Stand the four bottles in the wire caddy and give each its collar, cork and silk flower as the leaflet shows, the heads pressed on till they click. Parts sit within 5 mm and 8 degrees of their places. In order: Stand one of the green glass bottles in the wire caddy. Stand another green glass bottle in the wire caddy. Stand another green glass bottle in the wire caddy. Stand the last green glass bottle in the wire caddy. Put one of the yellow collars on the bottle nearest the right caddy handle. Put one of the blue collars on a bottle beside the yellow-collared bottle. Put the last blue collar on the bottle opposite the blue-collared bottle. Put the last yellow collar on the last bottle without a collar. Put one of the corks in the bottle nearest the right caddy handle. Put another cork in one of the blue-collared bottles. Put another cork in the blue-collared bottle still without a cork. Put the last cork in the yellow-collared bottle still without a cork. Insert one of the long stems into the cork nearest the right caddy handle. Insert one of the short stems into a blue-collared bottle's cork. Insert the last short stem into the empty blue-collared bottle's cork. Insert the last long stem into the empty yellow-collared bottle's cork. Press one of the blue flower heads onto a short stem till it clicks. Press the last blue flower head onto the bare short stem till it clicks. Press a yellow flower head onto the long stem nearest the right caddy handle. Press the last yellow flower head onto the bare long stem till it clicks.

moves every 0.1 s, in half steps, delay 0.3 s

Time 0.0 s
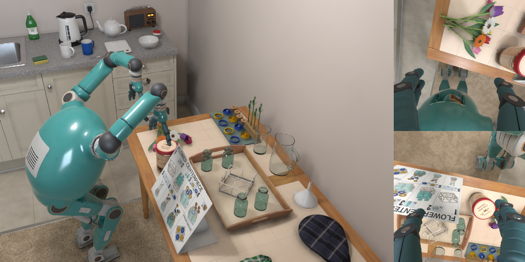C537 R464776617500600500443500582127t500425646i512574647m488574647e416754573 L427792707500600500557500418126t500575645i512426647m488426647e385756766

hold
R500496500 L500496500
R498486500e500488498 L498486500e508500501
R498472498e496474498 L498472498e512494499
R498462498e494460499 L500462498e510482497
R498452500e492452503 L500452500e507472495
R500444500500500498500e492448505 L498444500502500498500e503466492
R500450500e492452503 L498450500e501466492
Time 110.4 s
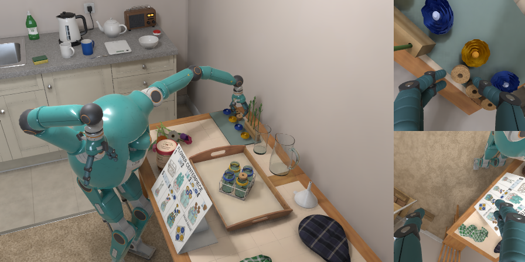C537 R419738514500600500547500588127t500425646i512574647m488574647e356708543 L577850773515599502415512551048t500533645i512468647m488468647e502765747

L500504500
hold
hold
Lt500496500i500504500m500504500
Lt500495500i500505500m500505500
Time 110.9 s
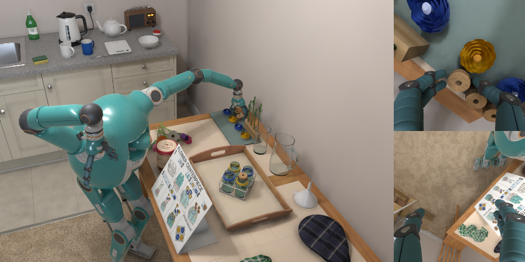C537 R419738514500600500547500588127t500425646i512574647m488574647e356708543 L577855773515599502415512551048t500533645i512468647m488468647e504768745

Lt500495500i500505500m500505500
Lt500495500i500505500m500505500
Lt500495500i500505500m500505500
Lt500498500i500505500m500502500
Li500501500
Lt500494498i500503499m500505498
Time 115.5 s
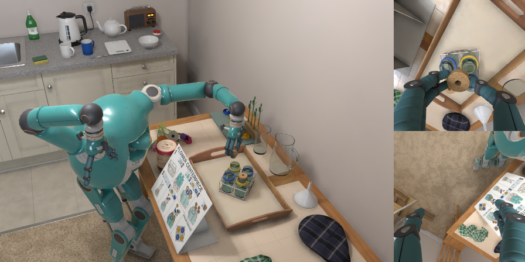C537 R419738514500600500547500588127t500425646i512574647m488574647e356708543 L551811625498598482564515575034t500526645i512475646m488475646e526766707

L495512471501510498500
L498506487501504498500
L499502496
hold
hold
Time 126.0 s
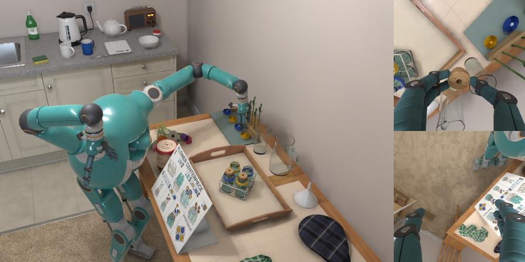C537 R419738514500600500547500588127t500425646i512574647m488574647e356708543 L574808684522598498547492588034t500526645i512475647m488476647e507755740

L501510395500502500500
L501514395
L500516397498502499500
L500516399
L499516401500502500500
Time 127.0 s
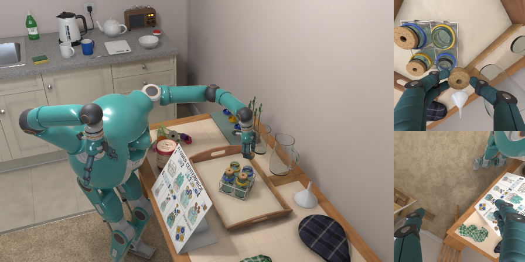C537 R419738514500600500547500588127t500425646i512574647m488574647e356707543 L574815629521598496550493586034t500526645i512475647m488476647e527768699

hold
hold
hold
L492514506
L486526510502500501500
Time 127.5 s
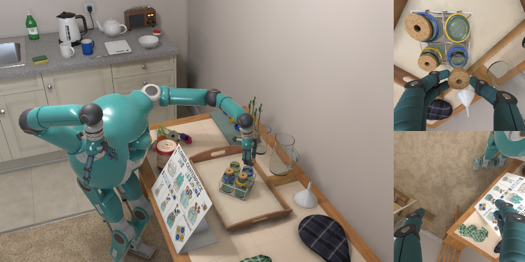C537 R419738514500600500547500588127t500425646i512574647m488574647e356707543 L574816621522597495550493586034t500526645i512475647m488476647e528770690

L489530509
L492528506
L495530503
L499528502
L500526500
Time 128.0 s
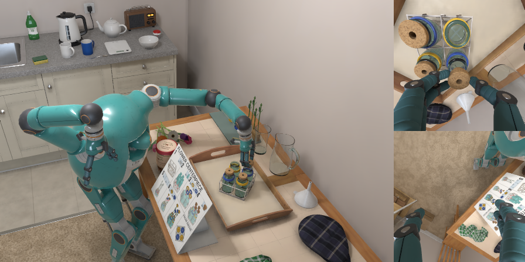C537 R419738514500600500547500588127t500425646i512574647m488574647e356708543 L572821622522598496550493586034t500526645i512475647m488476647e528772693

L500520500
hold
L500506500
hold
hold
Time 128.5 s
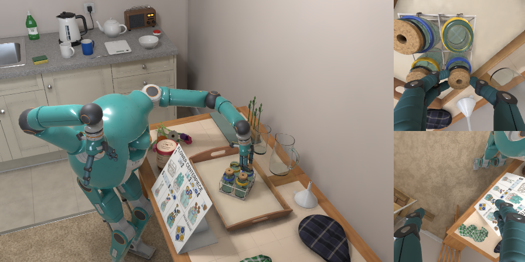C537 R419738514500600500547500588127t500425646i512574647m488574647e356707543 L571827622522598496550493586034t500527645i512475647m488476647e528775693

L499508502t500492498i500505499m500506498
Lt500497500i500502500m500502500
Lt500501500i500499500m500499500
L499502502t500502500i500498500m500498500
L501482504t500503500i500496501m500496500
L501460511t500504500i500495501m500495500
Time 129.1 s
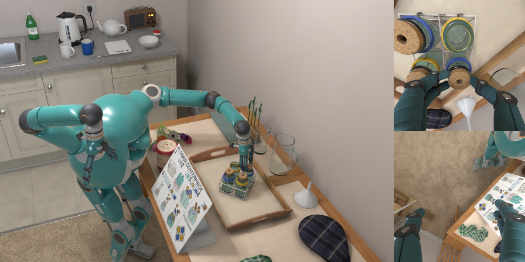C537 R419738514500600500547500588127t500425646i512574647m488574647e356707543 L571827622522598495550493586035t500528646i512476646m488476647e528775694

L499458540498492499500t500504500i500494500m500494500e498472537
L499470573498482499500t500502500
L498482594499478497500t500501500
L499484603499478497500
L499488605498478499500
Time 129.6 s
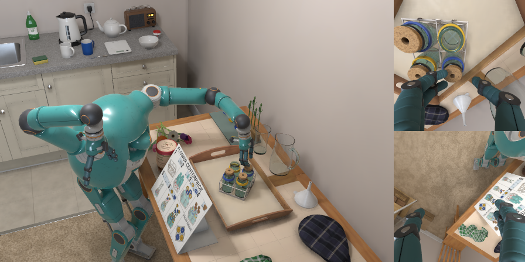C537 R419738514500600500547500588127t500425646i512574647m488574647e356708543 L571821629522597496546493588046t500532646i512470647m488470647e528772697

L498488607498478499500
L497490604498480499500
L497492604499480497500
L498494602499480497500
L499494605499478497500
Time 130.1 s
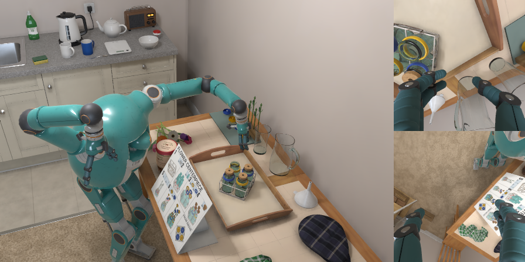C537 R419738514500600500547500588127t500425646i512574647m488574647e356708543 L571817657524597499527494596048t500533646i512468646m488468647e521767720

L499496605498478499500
L498498607498480499500
L499498605499482497500
L499498605499482497500
L499500605498482499500
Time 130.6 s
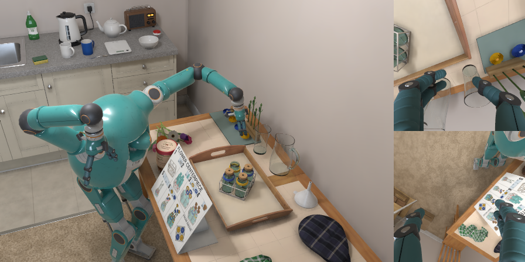C537 R419738514500600500547500588127t500425646i512574647m488574647e356708543 L571816685526597502508496600048t500533646i512468646m488468647e508758740

L499500605498480499500
L497500604499482497500
L499500605499482497500
L499500605498482499500
L499502605499480497500
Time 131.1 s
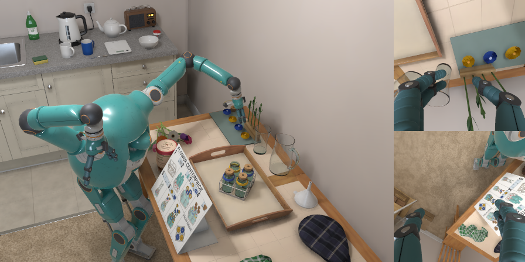C537 R419738514500600500547500588127t500425646i512574647m488574647e356708543 L570816714527596505490498599048t500533646i512468646m488468647e493746749

L499506605499480497500e475484506
L497512604499480497500e483494507
L498518602499480497500
L498524602499480497500
L498534601498480499500
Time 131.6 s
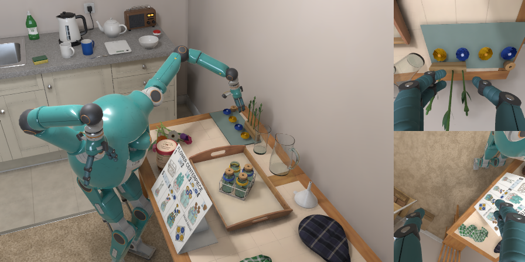C537 R419738514500600500547500588127t500425646i512574647m488574647e356708543 L570817743527596508472500596048t500533646i512468646m488468647e484738752

L499540597499482497500
L499546592499482497500
L497550592499480497500
L498552590499480497500
L499552586499480497500
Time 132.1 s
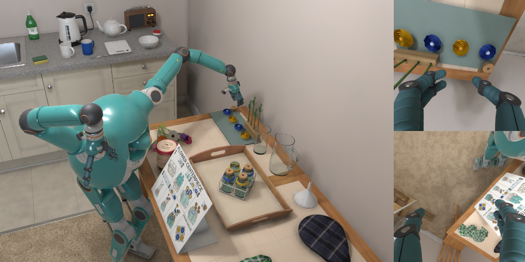C537 R419738514500600500547500588127t500425646i512574647m488574647e356708543 L570825770527595512455502589048t500533646i512468646m488468647e485740752

L500546576499482497500
L500536563501486498500
L498526546501490498500
L499516529
L500506513
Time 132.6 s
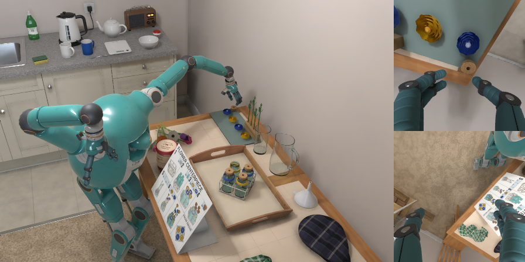C537 R419738514500600500547500588127t500425646i512574647m488574647e356708543 L569838793527595514440504580048t500533646i512468646m488468647e492752752

L501502503500498500500
L500500500
hold
L500504500
L500520500
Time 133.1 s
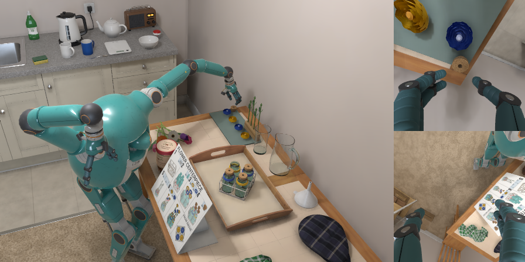C537 R419738514500600500547500588127t500425646i512574647m488574647e356708543 L569841798527595516437505578048t500533646i512468646m488468647e495758752

L500540500
L500552500
L502552501
L500540500
L500526500
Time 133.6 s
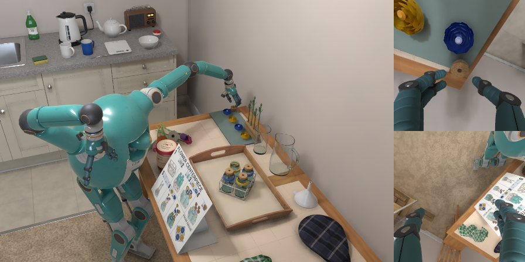C537 R419738514500600500547500588127t500425646i512574647m488574647e356708543 L569847798526595515437505578048t500533646i512468646m488468647e496761751

L500512500
hold
L500500500
hold
Lt500496500i500504500m500505500
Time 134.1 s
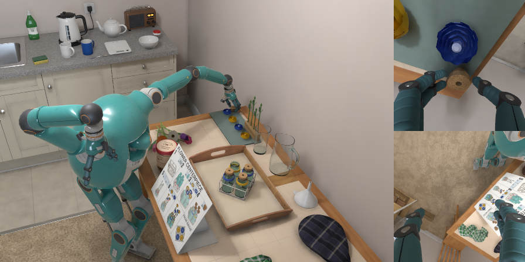C537 R419738514500600500547500588127t500425646i512574647m488574647e356708543 L569855798527595516437505578048t500533646i512468646m488468647e498768750

Lt500495500i500505500
Lt500495500m500505500
Lt500495500i500505500m500506500
Lt500495500i500505500m500506500
Lt500499500i500505500m500501500
Lt500498499i500501500m500502499
Lt500494498i500502499m500505498
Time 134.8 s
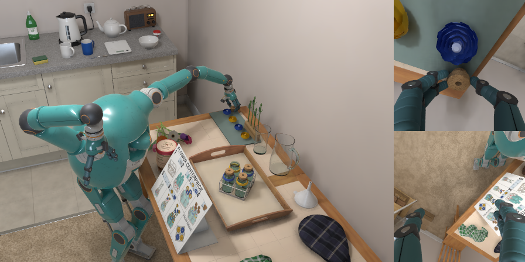C537 R419738514500600500547500588127t500425646i512574647m488574647e356708543 L569855798526595516437505578038t500528646i512473646m488473647e498768751

Lt500490497i500504499m500508498
Lt500492498m500506499
L500498500i500505499m500506499
L500478500m500507498
L501454498
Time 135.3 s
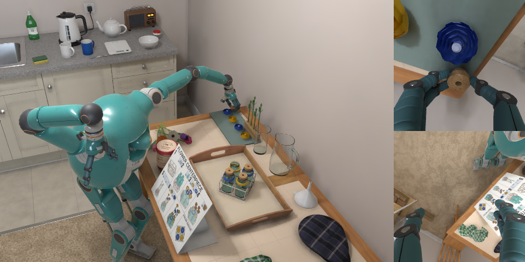C537 R419738514500600500547500588127t500425646i512574647m488574647e356708543 L569855798526595516437505578034t500526645i512475646m488475647e498768751

L499438483500504500500t500492498
L497430465500510500500
L496424448500516500500
L495424433500520500500i500506499
L495426427498522499500t500491497i500506498m500508498
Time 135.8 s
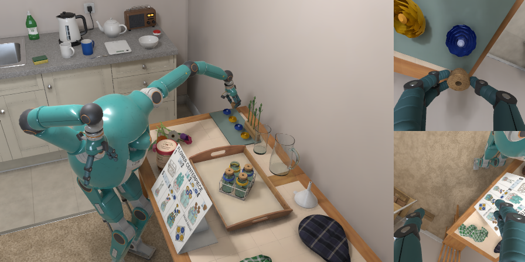C537 R419738514500600500547500588127t500425646i512574647m488574647e356708543 L569845796527595515439505579034t500526645i512475646m488475647e496760751

L495426427497522501500
L495426427499522502500t500490497i500507498
L493426426499524502500e461460502
L494428424498522499500m500509498
L495434418498522499500
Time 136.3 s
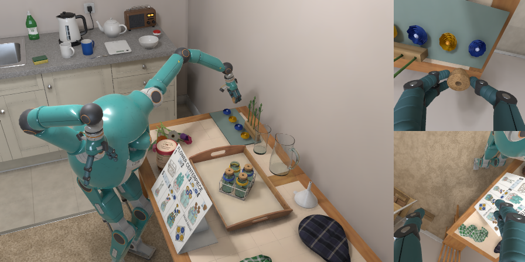C537 R419738514500600500547500588127t500425646i512574647m488574647e356708543 L568824777530595510455505589034t500526645i512475646m488475647e485741753

L495446414499522502500
L495454408497522501500
L492466403497526501500
L493476401498528499500
L494486397500528500500e501504503
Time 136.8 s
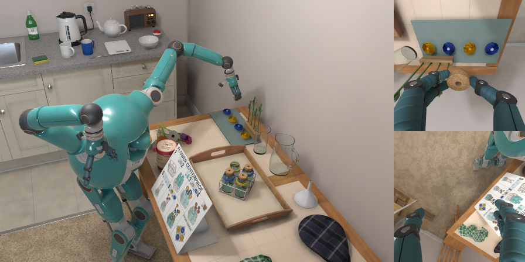C537 R419738514500600500547500588127t500425646i512574647m488574647e356708543 L566807755531595503475505597034t500526645i512475646m488475647e476731752

L494494397499526502500
L495498395497526501500
L493502394497524501500
L493500394498524499500
L492500396500524500500
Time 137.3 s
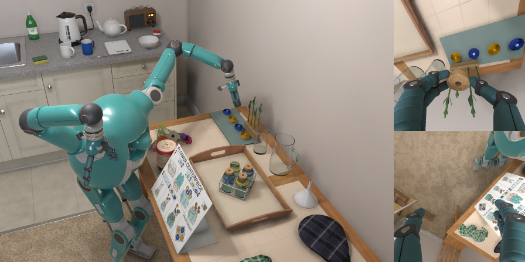C537 R419738514500600500547500588127t500425646i512574647m488574647e356708543 L564802727530595495499505600034t500526645i512475646m488475647e476730752

L494500397500526500500
L494502397498526499500
L495504395497526501500
L495504395497526501500
L494508397498528499500
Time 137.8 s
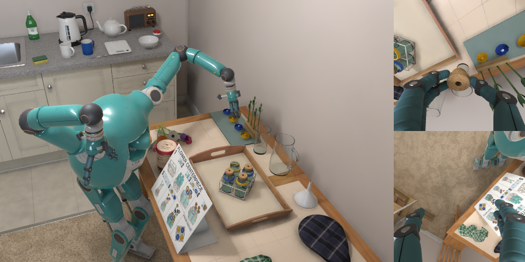C537 R419738514500600500547500588127t500425646i512574647m488574647e356708543 L562802699529595488523506597034t500526645i512475646m488475647e485736751

L493512394498530499500e568562461
L494518397500528500500e566556452
L494522399500526500500
L494526399498526499500
L495530401498526499500
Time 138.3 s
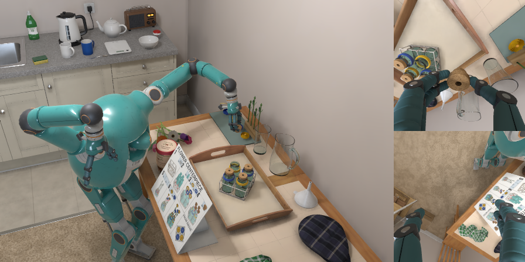C537 R419738514500600500547500588127t500425646i512574647m488574647e356708543 L560804670524595479547507588034t500526645i512475646m488475647e502753745

L495532401500528500500
L495534406500528500500
L496530417498524499500
L495524433498520499500
L497516453498514499500
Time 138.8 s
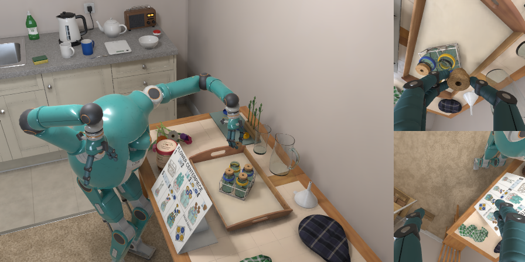C537 R419738514500600500547500588127t500425646i512574647m488574647e356708543 L558811642518595474568507573034t500526645i512475646m488475647e517767728

L497510470500510500500
L499506485
hold
hold
hold
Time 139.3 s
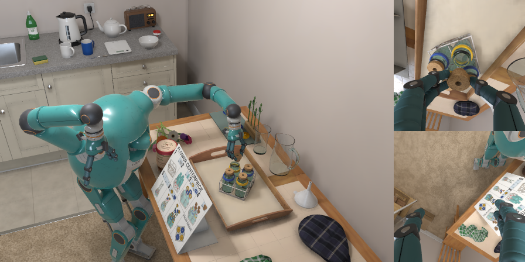C537 R419738514500600500547500588127t500425646i512574647m488574647e356708543 L557816628514595471578508562034t500526645i512475646m488475647e523773715

L494512511499500497500
L491526520
L492532518
L494530511501500498500
L496530505
L499528502
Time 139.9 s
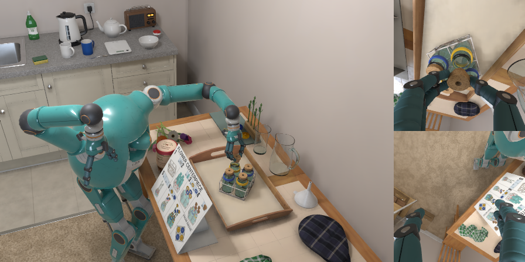C537 R419738514500600500547500588127t500425646i512574647m488574647e356708543 L556819630515594471578507562034t500526645i512475646m488475647e522775717

L500524500
L500522500
hold
L500504500
hold
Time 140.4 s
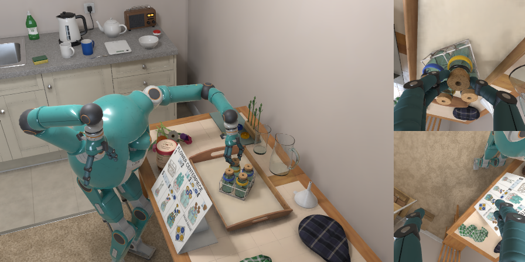C537 R419738514500600500547500588127t500425646i512574647m488574647e356708543 L555827632516594471578506563034t500526645i512475646m488475647e521777719

hold
Lt500495499i500503499m500504499
L500504500t500501500i500500501m500501500
Lt500502500i500499500m500498500
L500498500t500502500i500497500m500497500
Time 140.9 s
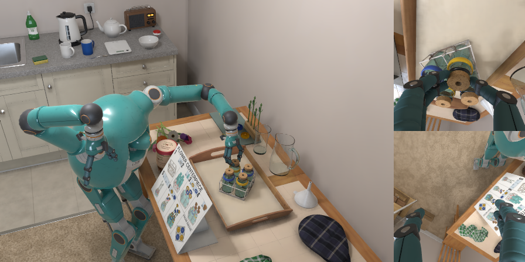C537 R419738514500600500547500588127t500425646i512574647m488574647e356708543 L555828632516594471578506562034t500526645i512475646m488475647e521778719

L501478503t500503500i500496500m500496500
L504452506500498500500
L510430522499492502500
L517418537501486503500t500501500i500498500
L523414550501484503500t500501500m500499500e491448522
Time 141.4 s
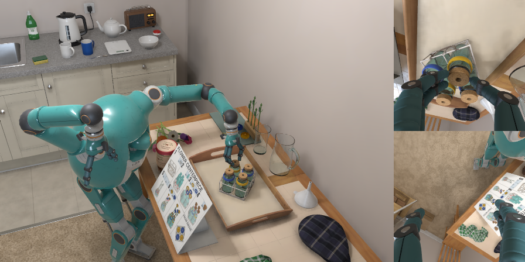C537 R419738514500600500547500588127t500425646i512574647m488574647e357708543 L556825632516594471578506563041t500529645i512472646m488471647e521777719

L526412555501482503500
L529416560501480504500
L530422567501480504500
L536432575501482503500
L538444582501480503500
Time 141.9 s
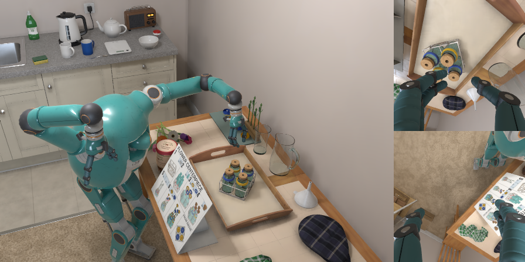C537 R419738514500600500547500588127t500425646i512574647m488574647e356708543 L561803644518595474568507573044t500531645i512470646m488470647e519766724

L541458587501474504500
L544472590501468504500
L544486595501466504500
L544494597503468505500
L546498597503470505500
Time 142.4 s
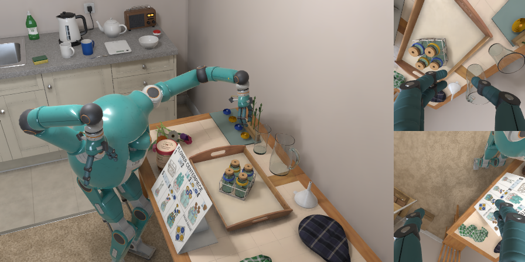C537 R419738514500600500547500588127t500425646i512574647m488574647e356708543 L572787666519596478551509586044t500531645i512470646m488470647e514757731

L546500595501472503500
L546500597501472503500
L546500597501472503500
L544500595501472503500
L545500593503472503500
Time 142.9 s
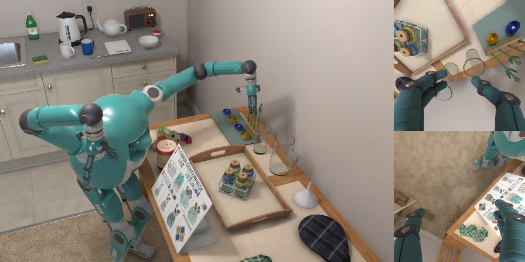C537 R419738514500600500547500588127t500425646i512574647m488574647e356708543 L584786692520597484524510597044t500531645i512470646m488470647e511755735

L541500581503476503500
L533500566501480503500
L523500546501486503500
L515500530502490501500
L508500515
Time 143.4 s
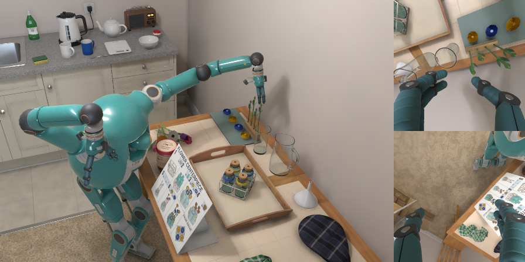C537 R419738514500600500547500588127t500425646i512574647m488574647e356708543 L596786717520598490499510599044t500531645i512470646m488470647e514755731

L503500505
hold
hold
L504520499t500492501i500507501m500509500
L508540501t500499500i500500501m500502500
L506552500t500495499i500504500m500504499
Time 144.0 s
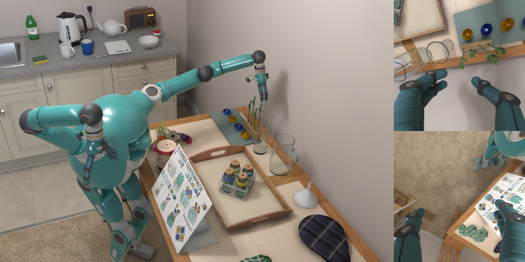C537 R419738514500600500547500588127t500425646i512574647m488574647e356708543 L599786722520598492493509599044t500531645i512470646m488470647e516754726

L504550501t500494500i500506500m500506500
L499540502t500495500i500506500m500505500
L500526500t500496500i500505500m500504500
L500514500
Lt500494499i500504499m500504499
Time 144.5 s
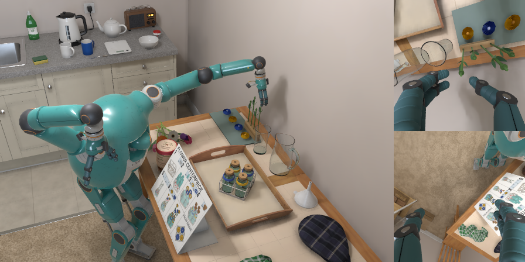C537 R419738514500600500547500588127t500425646i512574647m488574647e356708543 L600796723520598492493509599034t500525645i512474647m488475646e516758728

Lt500499500i500502500m500501500
Lt500496499i500504499m500504499
Lt500497501i500503501m500503501
Lt500494499i500507498
Lt500493499i500507498m500503501
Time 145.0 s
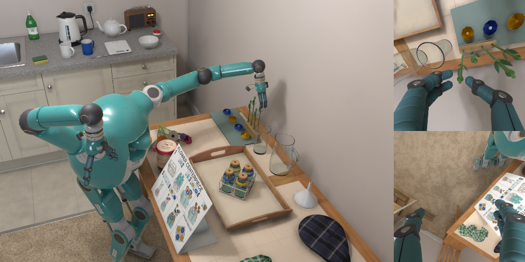C537 R419738514500600500547500588127t500425646i512574647m488574647e356708543 L600800723520598492493510599022t500519645i512481646m488480646e515759730

Lt500493498i500507498
Lt500493498i500506497m500503500
Lt500493498i500506497m500504500
hold
Li500506498m500504500
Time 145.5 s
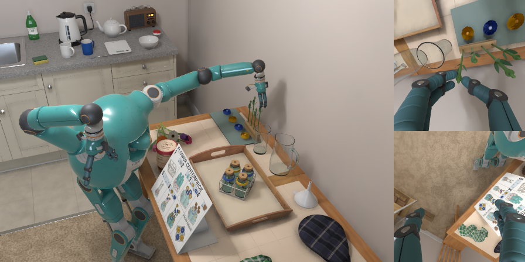C537 R419738514500600500547500588127t500425646i512574647m488574647e356708543 L600800723520598492493510599008t500512644i512488645m488484647e515759730

hold
hold
hold
L500482500
L500464500
L500456500
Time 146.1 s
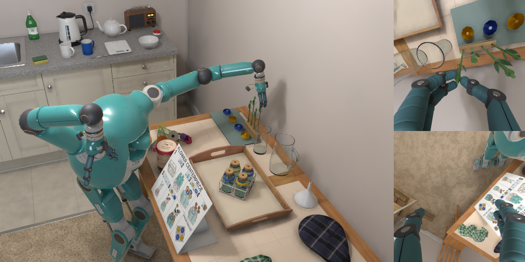C537 R419738514500600500547500588127t500425646i512574647m488574647e356708543 L600800723520598492493510599004t500509644i512488644m488489647e515759730

L499456497
L499454497
L497454497
L486450485500502500500
L470444471500506500500
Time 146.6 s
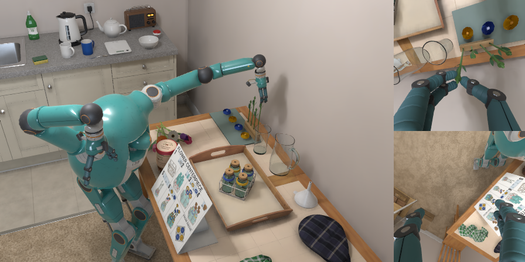C537 R419738514500600500547500588127t500425646i512574647m488574647e356708543 L600791723520598492493510599004t500509644i512488644m488490647e517756727

L454438455500508500500
L445434444500510500500
L440434438500510500500
L442436432499510502500
L449442426499510502500e498476493
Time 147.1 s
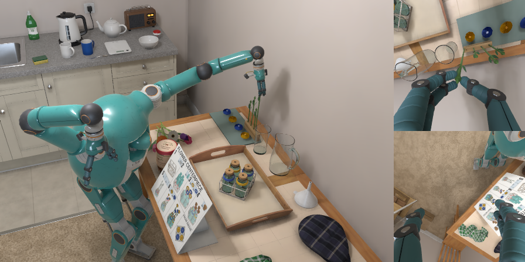C537 R419738514500600500547500588127t500425646i512574647m488574647e356708543 L594776716520598491497509600004t500509644i512488644m488490647e515751729

L456448416499512502500e498470487
L463460408499512502500e503466478
L475470399499514502500e509464465
L486486396499514502500e520476454
L494488391498512499500e521480448
